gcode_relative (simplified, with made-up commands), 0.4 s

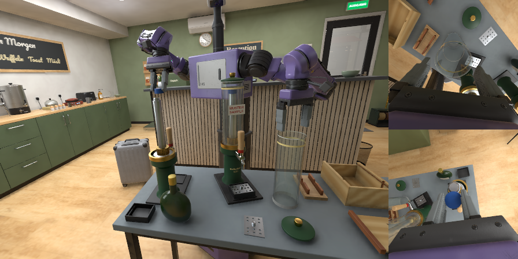R 513 44 463, 38 24 -89, 52 -85 -1, 33. L 271 463 315, 0 0 -100, 87 -50 0, 94. Base. Camera 924 621 498, -69 -67 -29, -68 73 -7

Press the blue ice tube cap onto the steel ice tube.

T1 G91 G1 X21.8 Y9.8 Z-6.9 A0.0 B0.0 C0.0 S0.1
